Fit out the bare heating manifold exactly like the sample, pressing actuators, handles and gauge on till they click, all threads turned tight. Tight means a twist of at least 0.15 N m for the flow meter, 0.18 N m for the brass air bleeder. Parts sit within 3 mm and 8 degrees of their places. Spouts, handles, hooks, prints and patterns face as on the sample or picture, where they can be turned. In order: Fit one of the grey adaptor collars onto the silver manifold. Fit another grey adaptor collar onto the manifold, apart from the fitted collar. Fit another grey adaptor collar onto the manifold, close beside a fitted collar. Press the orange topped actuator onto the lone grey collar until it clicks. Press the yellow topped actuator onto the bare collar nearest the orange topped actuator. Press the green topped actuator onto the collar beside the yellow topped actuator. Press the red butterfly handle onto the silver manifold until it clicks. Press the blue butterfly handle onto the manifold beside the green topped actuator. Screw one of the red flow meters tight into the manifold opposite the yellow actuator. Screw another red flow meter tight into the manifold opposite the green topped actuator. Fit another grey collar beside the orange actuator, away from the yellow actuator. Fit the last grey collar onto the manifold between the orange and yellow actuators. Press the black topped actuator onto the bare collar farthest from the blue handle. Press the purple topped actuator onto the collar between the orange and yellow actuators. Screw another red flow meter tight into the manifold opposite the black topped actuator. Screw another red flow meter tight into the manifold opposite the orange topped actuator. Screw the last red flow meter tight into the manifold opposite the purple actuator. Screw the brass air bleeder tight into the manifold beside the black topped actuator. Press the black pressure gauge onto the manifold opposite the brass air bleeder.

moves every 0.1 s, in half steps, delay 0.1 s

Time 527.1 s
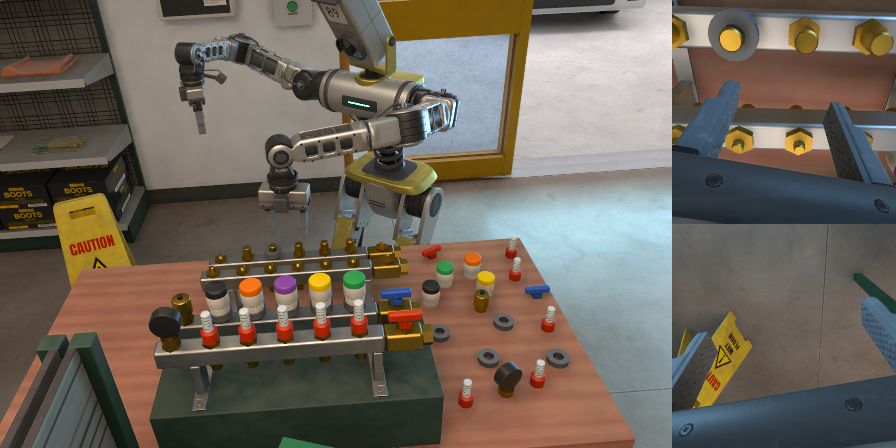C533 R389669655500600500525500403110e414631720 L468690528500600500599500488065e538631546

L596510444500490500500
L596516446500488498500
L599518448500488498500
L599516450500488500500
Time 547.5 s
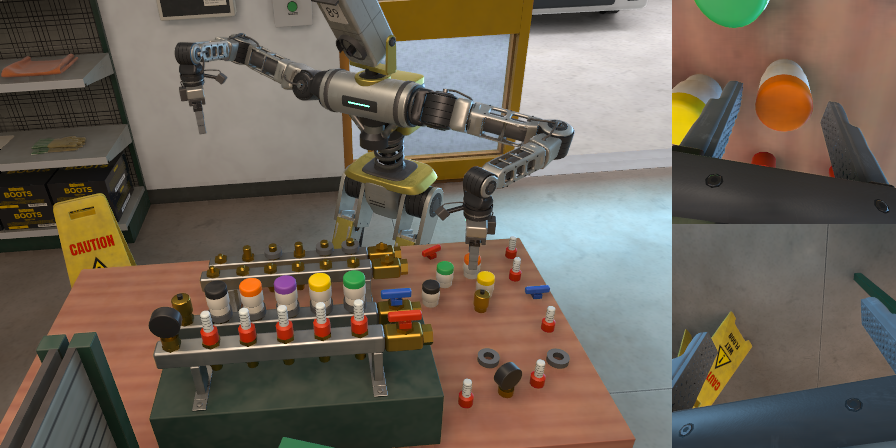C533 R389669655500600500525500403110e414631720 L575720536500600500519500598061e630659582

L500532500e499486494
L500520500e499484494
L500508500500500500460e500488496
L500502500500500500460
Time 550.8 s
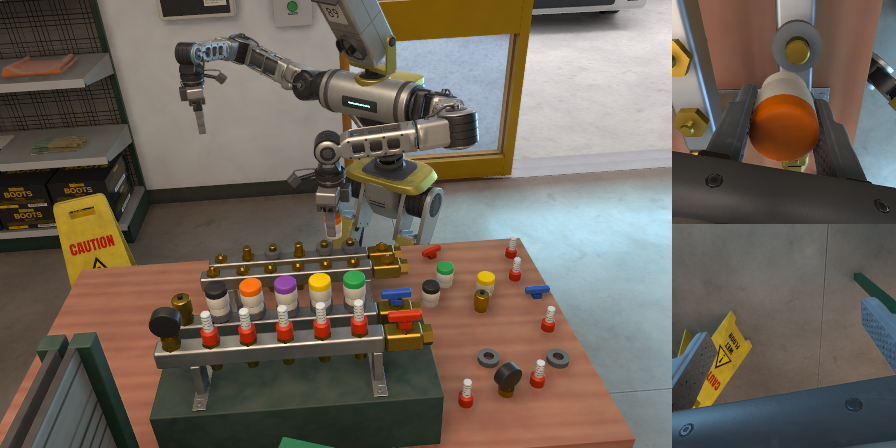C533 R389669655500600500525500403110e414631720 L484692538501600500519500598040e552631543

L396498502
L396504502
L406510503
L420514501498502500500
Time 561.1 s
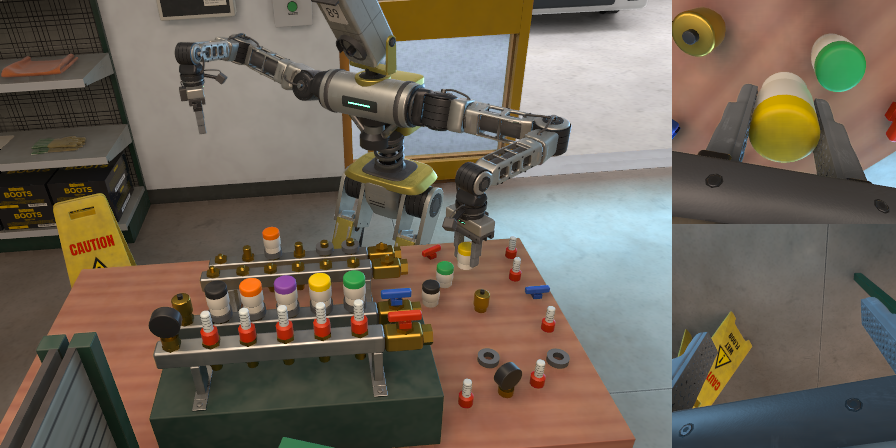C533 R389669655500600500525500403110e414631720 L563705525500600500444500583040e621650567

L400476544
L400478540
L398484538
L395482532
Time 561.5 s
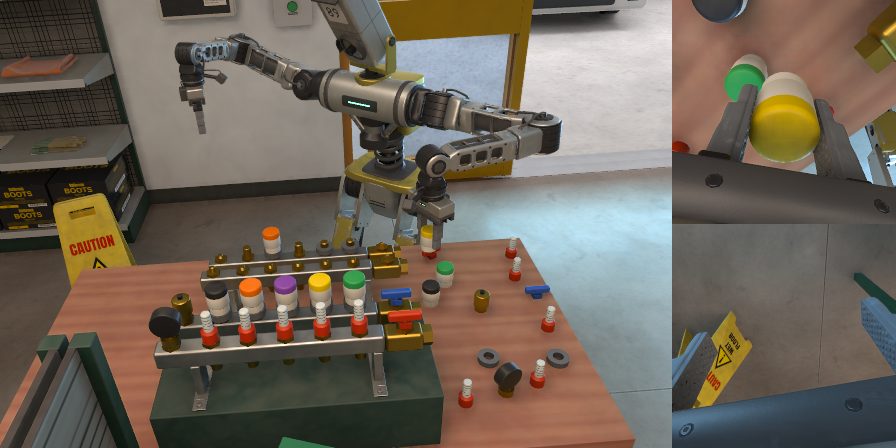C533 R389669655500600500525500403110e413631720 L541700535501600500444501583040e608642555

L394482524e410456452
L391482519
L391480515500502500500
L391482513
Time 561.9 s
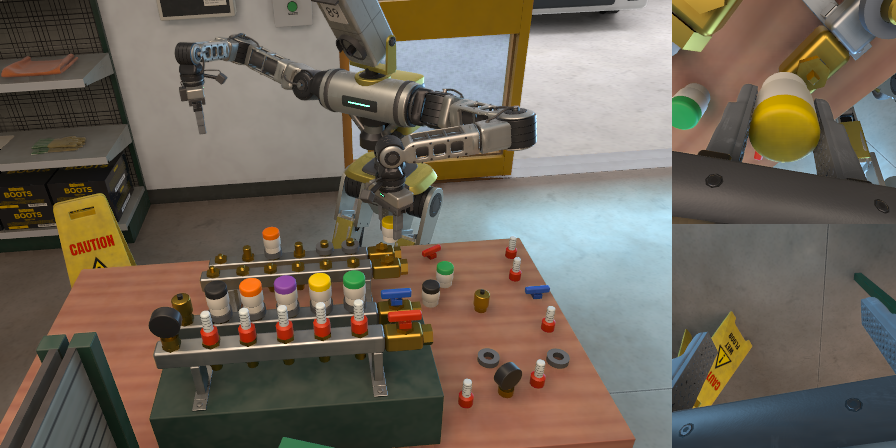C533 R389669655500600500525500403110e413632720 L518696539501600500444500583040e586633545

L390486507
L392492503
L399498500e403490497
L413504498e414496502
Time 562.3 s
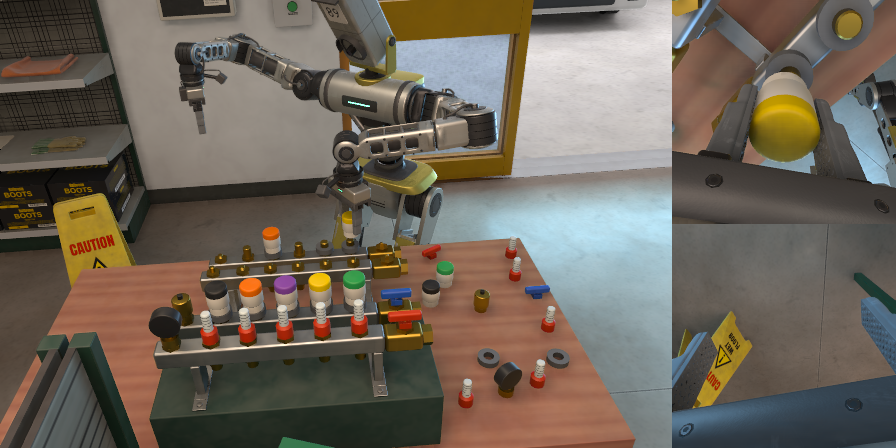C533 R389669655500600500525500403110e413632720 L495693540501600500445500584040e563630542

L441512499e442502503
L468518500
L488514497
hold
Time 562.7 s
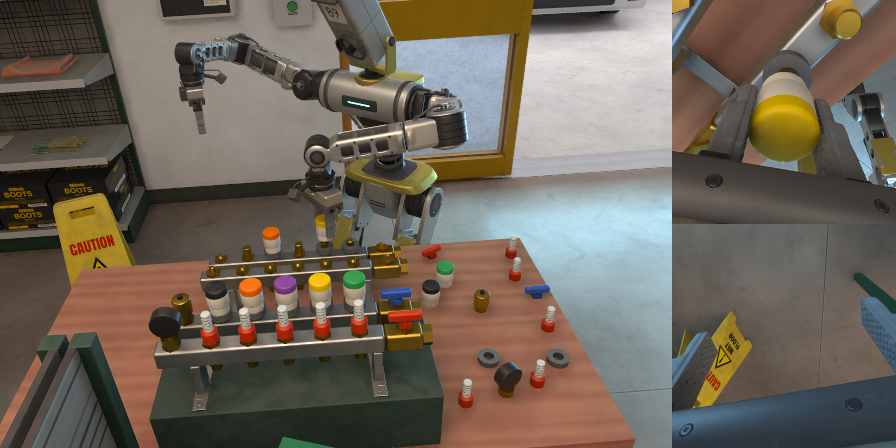C533 R389669655500600500525500403110e413632720 L483696540501600500445500584040e554631542

hold
hold
hold
L500504500
L500508502
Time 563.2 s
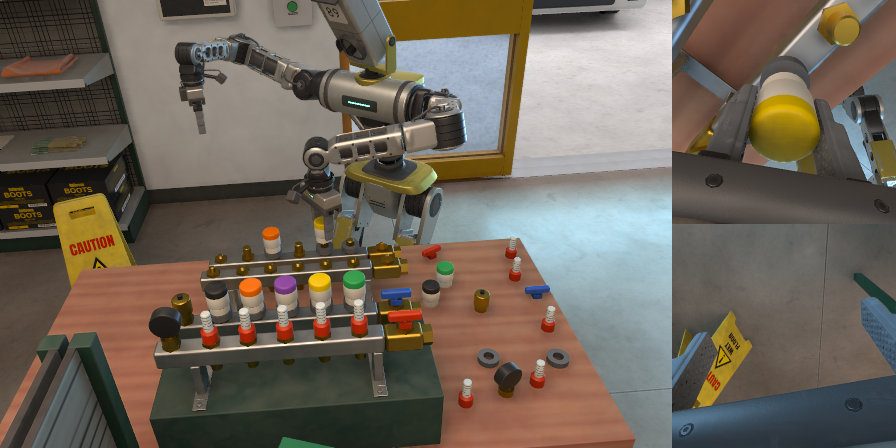C533 R389669655500600500525500403110e413632720 L483697540500600500445500584040e554632542

L500510502
L500510500
L500512500
L500512500
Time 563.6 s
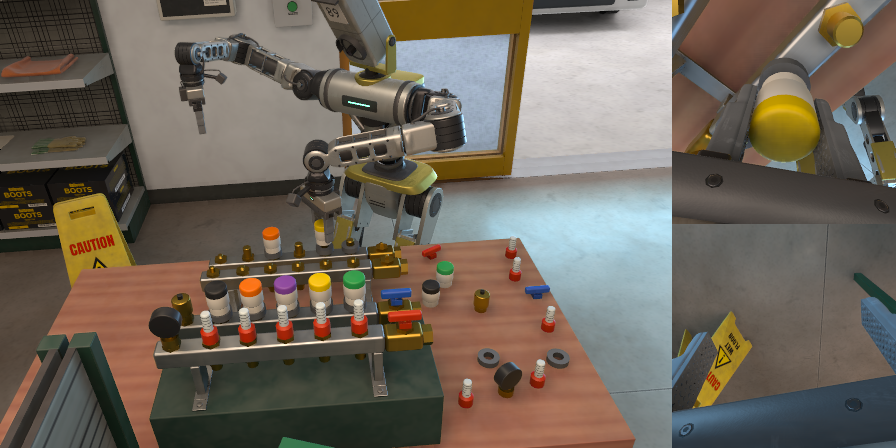C533 R389669655500600500525500403110e413632720 L483699540501600500445500584040e554633542

L500512500
L500512500
hold
L500502500
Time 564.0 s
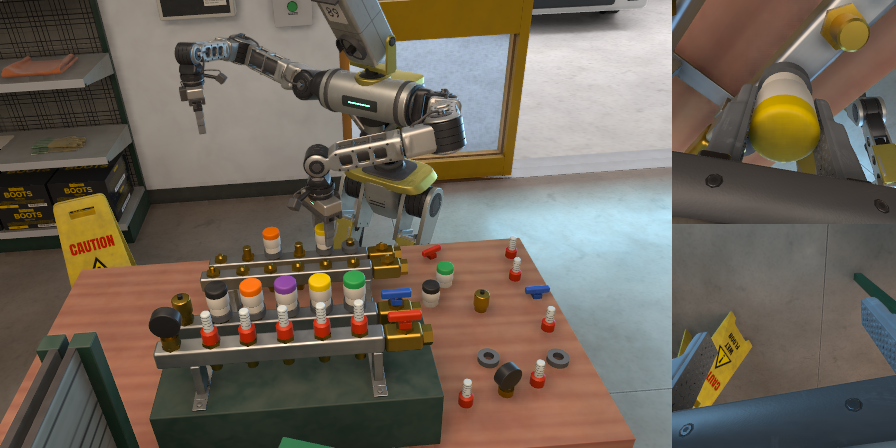C533 R389669655500600500525500403110e413632720 L483701540500600500445500584040e554634542

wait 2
L500510500
L500518500
L500526500
L500532500
L500538500
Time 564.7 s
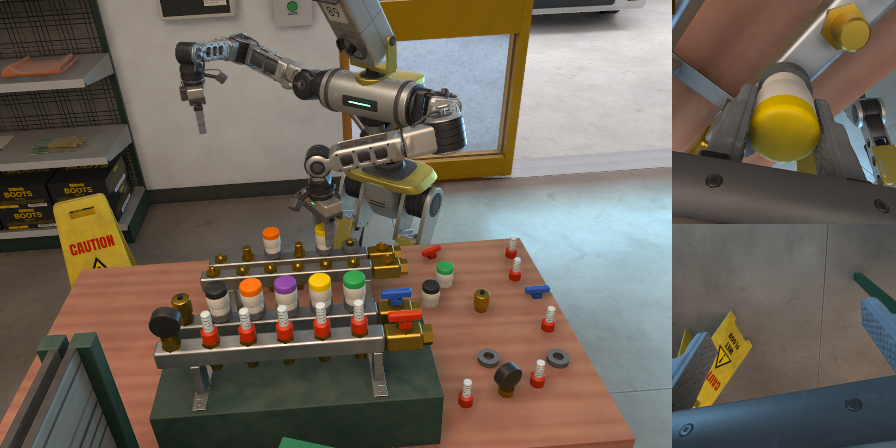C533 R389669655500600500525500403110e413631720 L483702540500600500445500584040e554634542

L500542500
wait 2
L500528500
L500514500
L500504500
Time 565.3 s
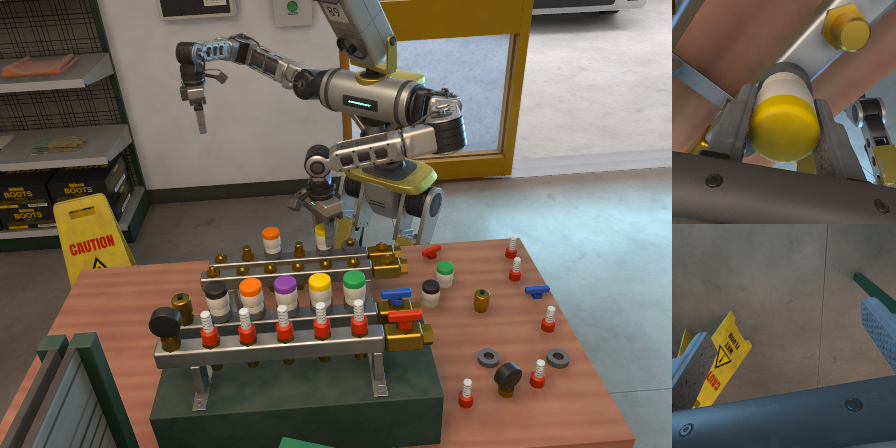C533 R389670655500600500525500403110e413632720 L483702540500600500445500584040e554634542

L500496500
hold
L500494500
hold
hold
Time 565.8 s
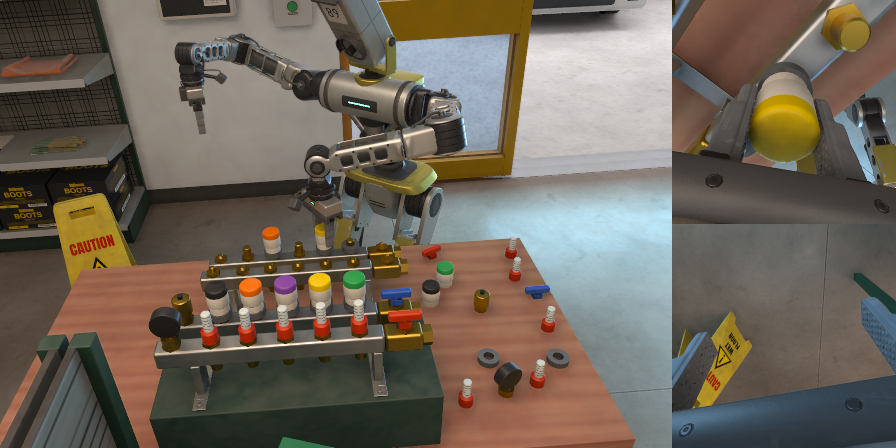C533 R389669655500600500525500403110e413632720 L483702540500600500445500584040e554634542

L500498500500500500510
L500500500
hold
hold
hold
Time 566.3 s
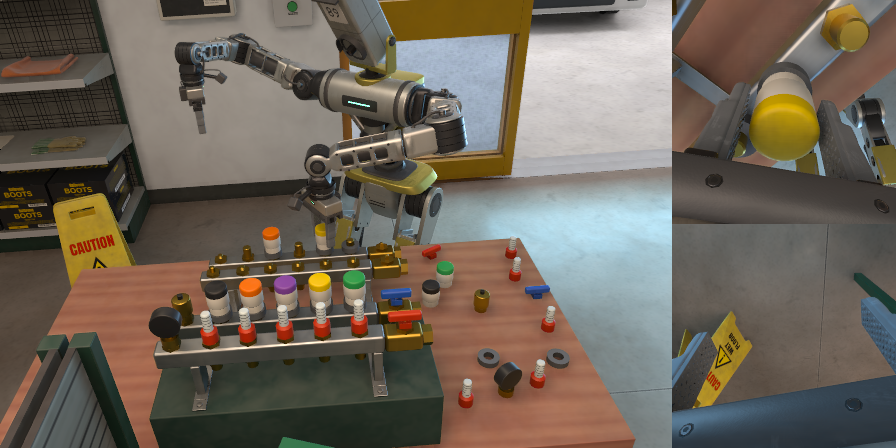C533 R389669655500600500525500403110e413631720 L483701540500600500445500584050e554634542

hold
L500480500
L500456500
L500434500
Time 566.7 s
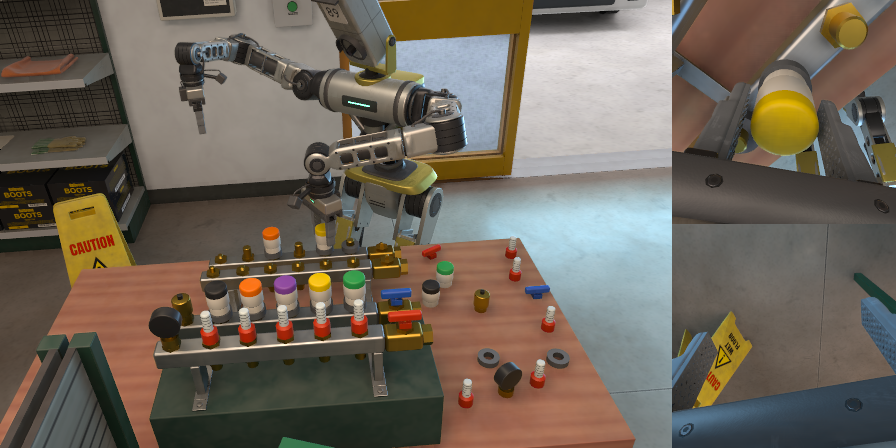C533 R389669655500600500525500403110e413632720 L483695540500600500445500584050e555632542

L504428500500500500511
L522446497500502500500
L543474493500504500500
L573500485502508500500e568500498
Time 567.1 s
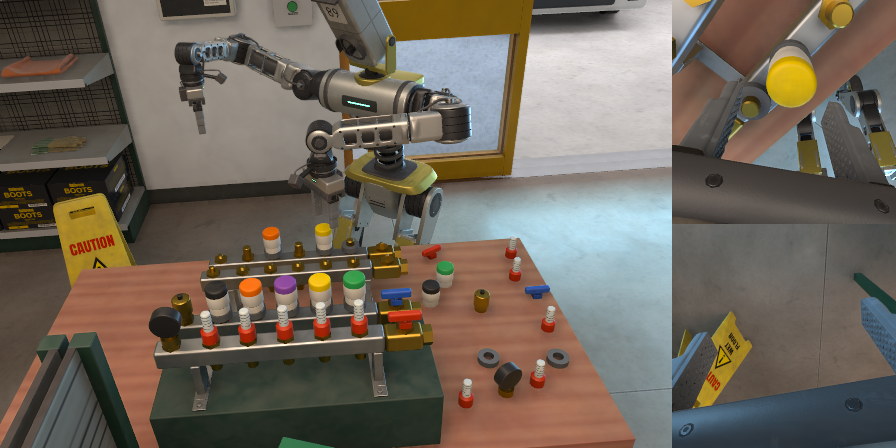C533 R389669655500600500525500403110e413632720 L488686540500600500446500584061e560628543

L596516481502508500500e593506501
L609526481500510500500e603522504
L609530481500510500500e602530510
L607532481500510498500e599530519
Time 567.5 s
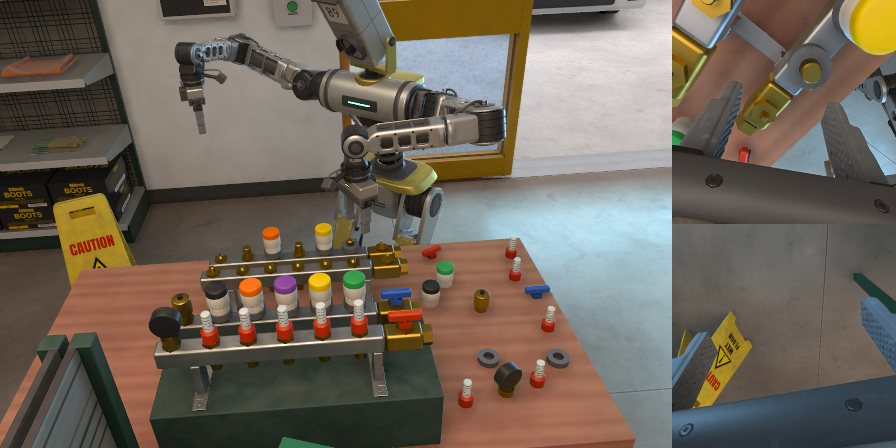C533 R389669655500600500525500403110e413632720 L510691536499600500452500588061e582632544

L607532481500512498500e598532527
L607532481500512500500e593536533
L606536480500510500500
L604538480500510498500
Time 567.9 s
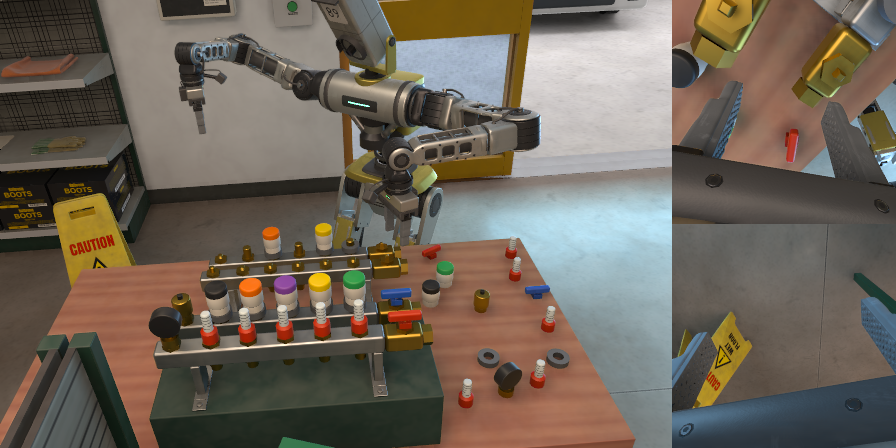C533 R389669655500600500525500403110e413632720 L533698532499600500460500592061e603640552

L603540482500510498500
L593542483500508500500
L577544487500508500500
L551540492500506498500
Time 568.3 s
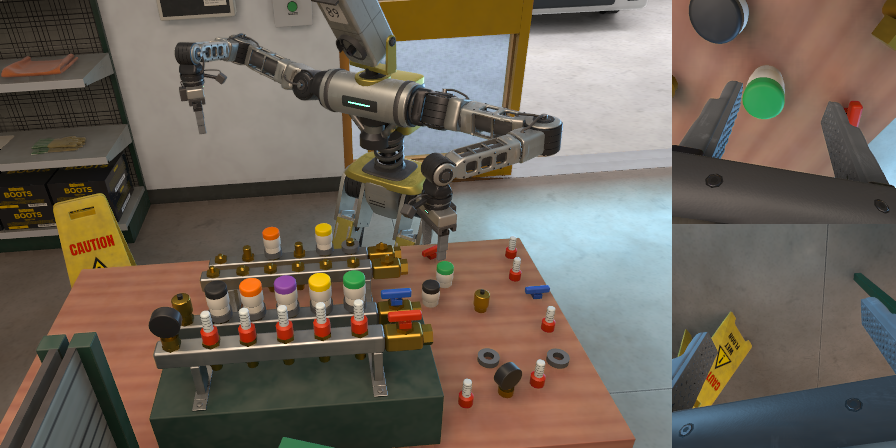C533 R389669655500600500525500403110e413632720 L553707529499600500466500594061e617648563

L528530495
L510516497
L502506500500500500500
hold
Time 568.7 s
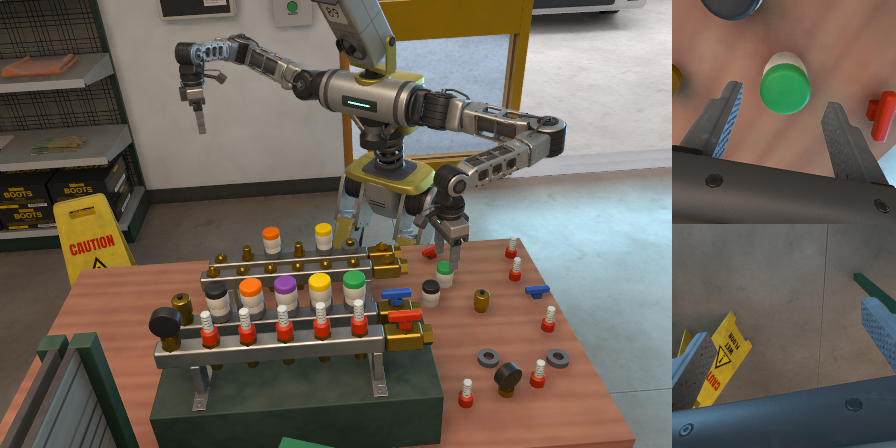C533 R389669655500600500525500403110e413632720 L557711528500600500468500595061e619649564

L500500500
L500502500
L500516500
L500532500
L500546500
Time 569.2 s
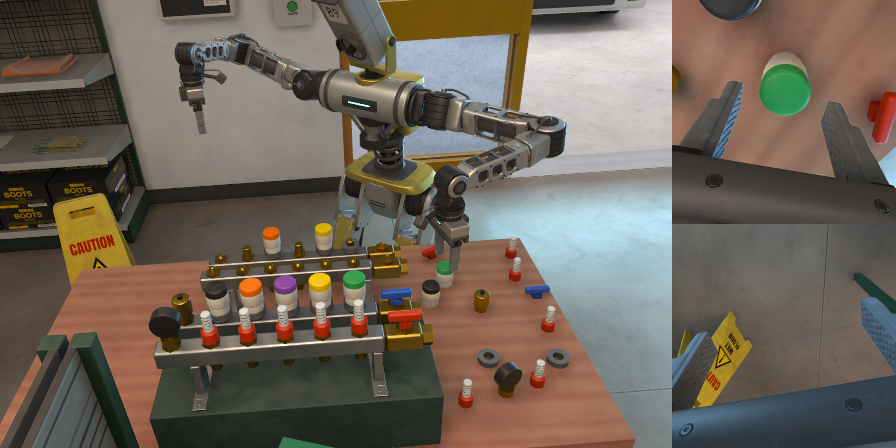C533 R389669655500600500525500403110e413632720 L557714528500600500468500595061e618649564

L500552502
L500544500
L500532500
L500520500
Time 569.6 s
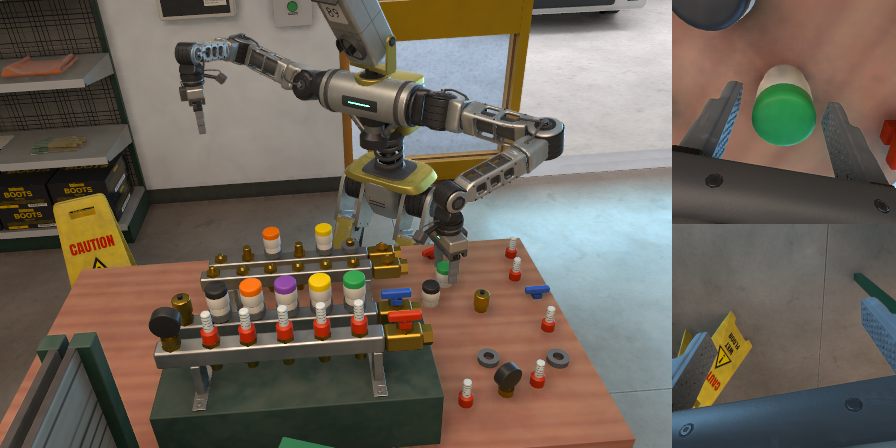C533 R389669655500600500525500403110e413632720 L557723528500600500467500595061e617650563

L500508500500500500460
L498502500500500500460
L498502500500500500460
L500502500500500500490
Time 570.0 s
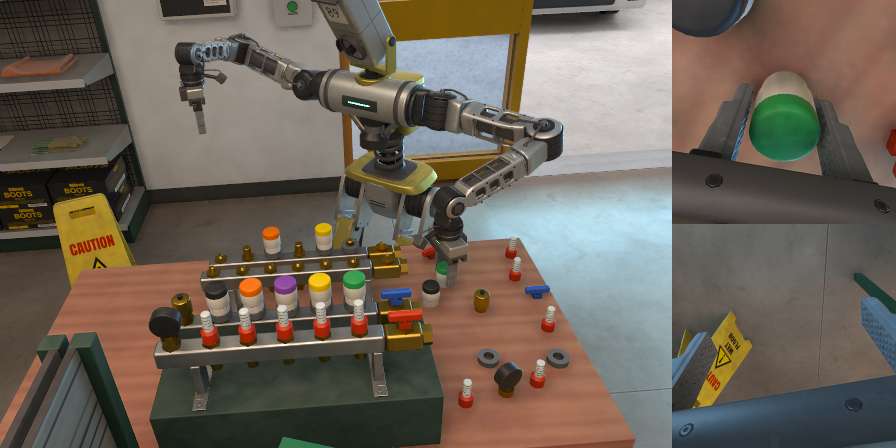C533 R389669655500600500525500403110e413632720 L557725528500600500467500595040e617650562

L500502500500500500490
L500502500500500500490
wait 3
L496482500
L490462503
L467440508
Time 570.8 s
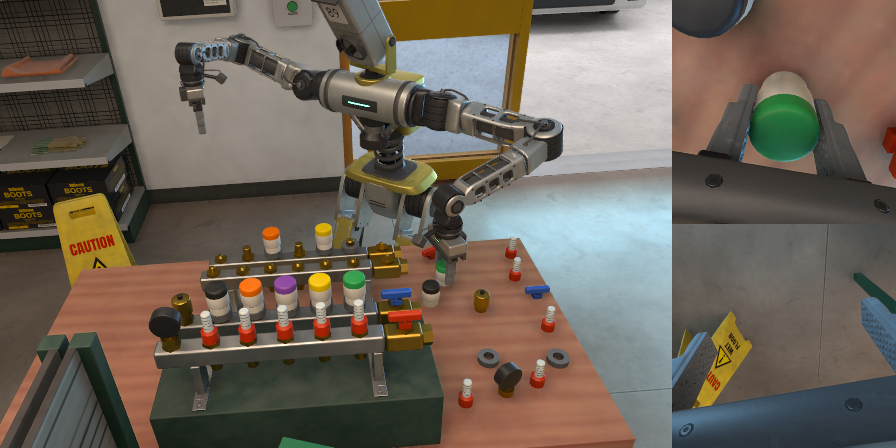C533 R389669655500600500525500403110e413632720 L556721528500600500468500595040e617649563

L443428513
L425428517500502500500e455468463
L416434520e443462456
L410440521e432458456
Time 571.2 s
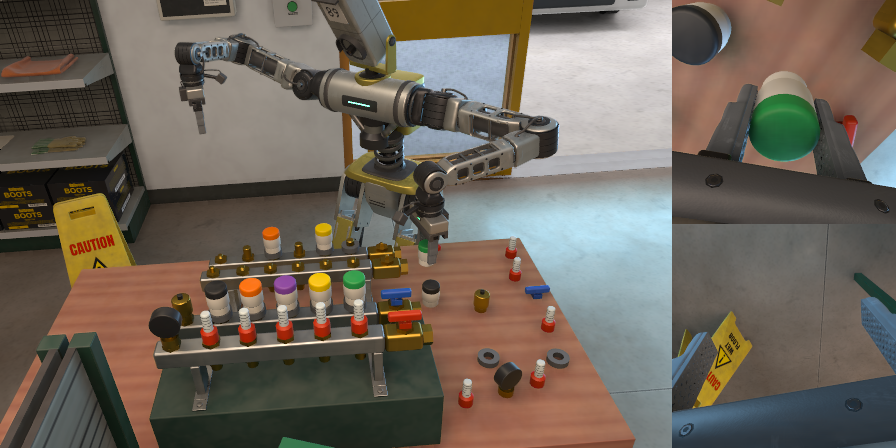C533 R389669655500600500525500403110e413632720 L541706532500600500468500595040e609644555

L408446521
L408450521
L404454523
L402460524
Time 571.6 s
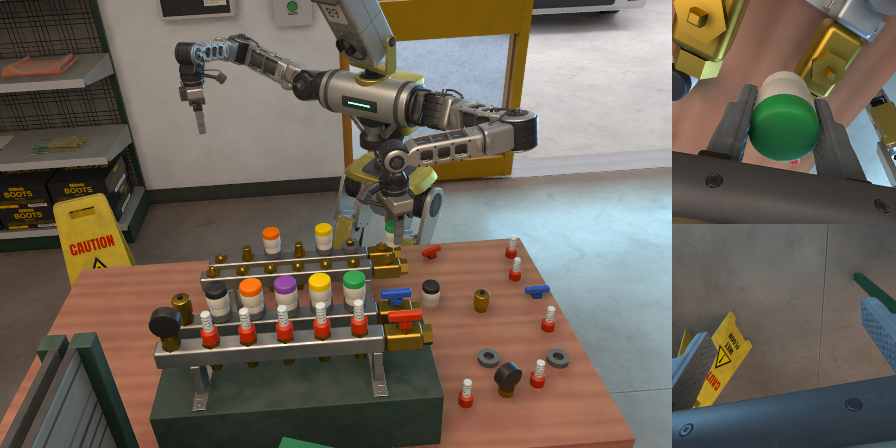C533 R389669655500600500525500403110e413632720 L521695536501600500468500595040e592635547

L402468524
L412488520500500500500e414478484
L427510517e426486490
L457524509
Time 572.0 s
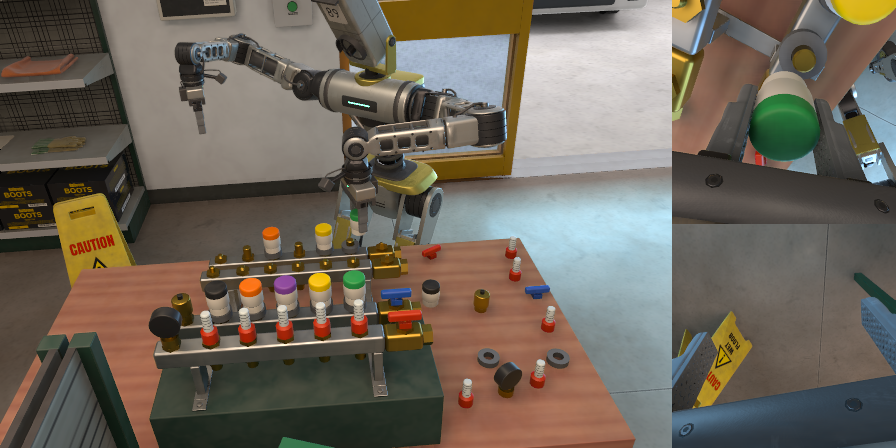C533 R389670655500600500525500403110e413632720 L502692540501600500468500595040e573630543

L482526504
L496516500
L500506500
hold
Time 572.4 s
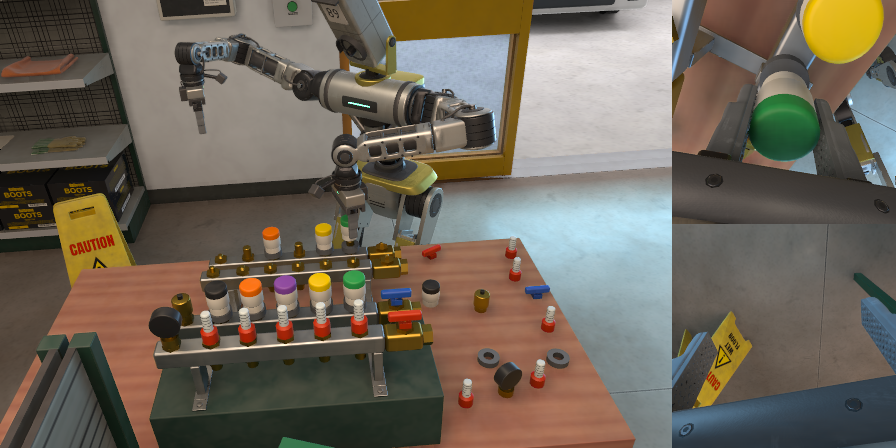C533 R389669655500600500525500403110e413632720 L499696541501600500468500595040e570632542

hold
L500504500
L500508502
L500510502
L500510500
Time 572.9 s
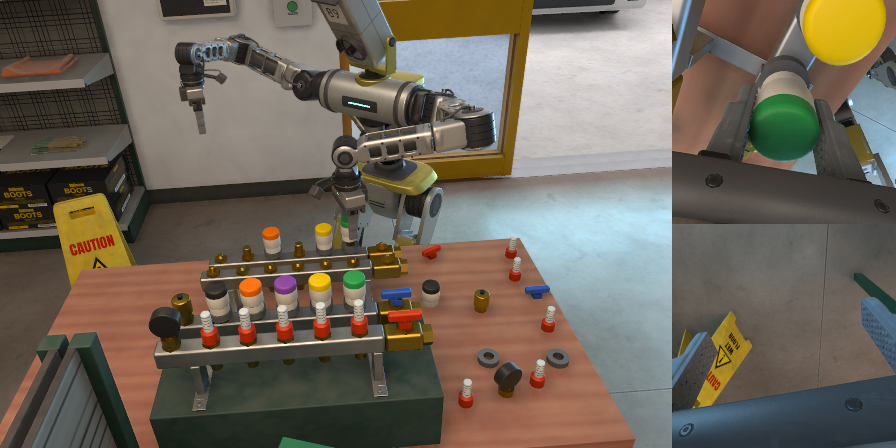C533 R389669655500600500525500403110e413632720 L499697541501600500468500595040e570632542

L500512500
L500512500
L500514500
L500512500
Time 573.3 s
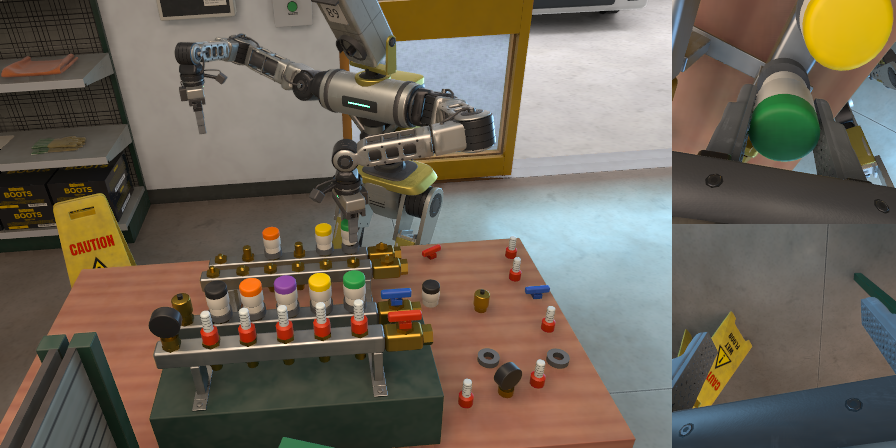C533 R389669655500600500525500403110e413632720 L499700541501600500468500595040e570633542

L500508500
hold
hold
L500508500
L500516500
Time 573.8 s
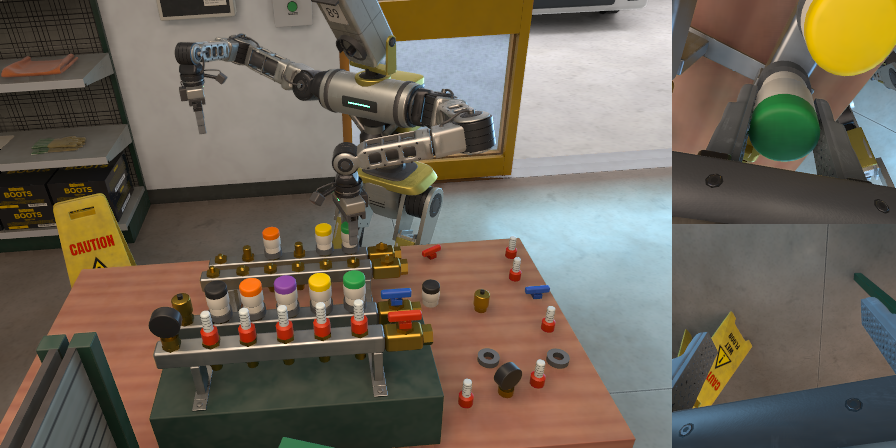C533 R389669655500600500525500403110e413632720 L499701541501600500468500595040e570634541

L500524500
L500530500
L500536500
L500540500
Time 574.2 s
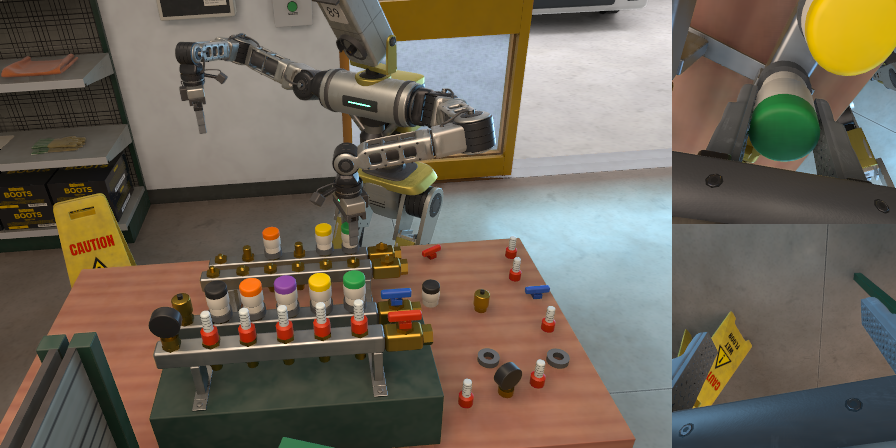C533 R389669655500600500525500403110e413632720 L499701541500600500468500595040e570634541

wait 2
L500526500
L500514500
L500504500
L500496500
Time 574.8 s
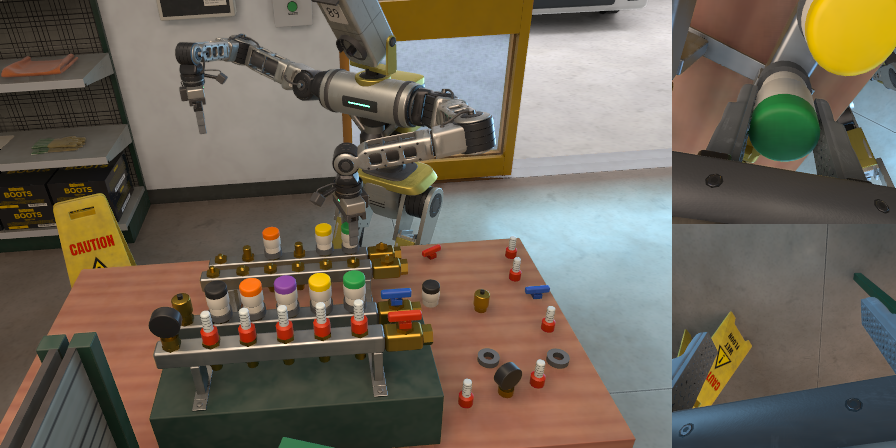C533 R389670655500600500525500403110e413632720 L499701541500600500468500595040e570634541

hold
L500494500
hold
hold
L500498500500502500510
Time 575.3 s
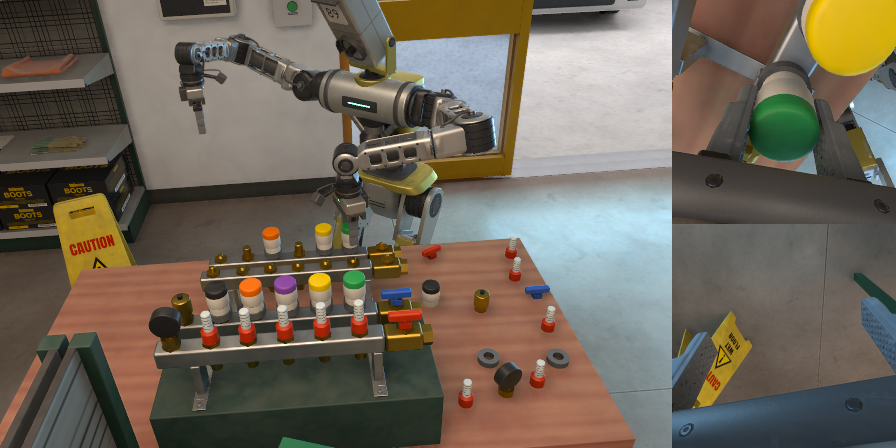C533 R389669655500600500525500403110e413632720 L499701541500600500468500595040e570634541

L500500500
hold
hold
hold
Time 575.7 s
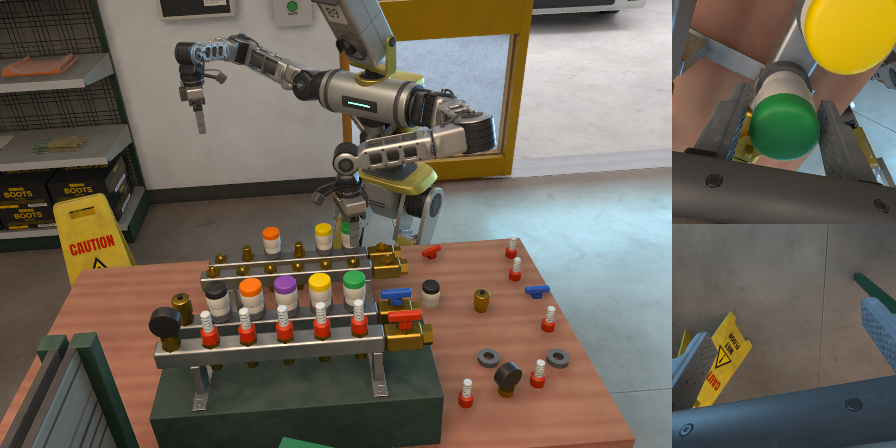C533 R389669655500600500525500403110e413632720 L499701541500600500469500595050e570634541

hold
L500480500
L500458500
L500436500e503468508
L504430502502498498483
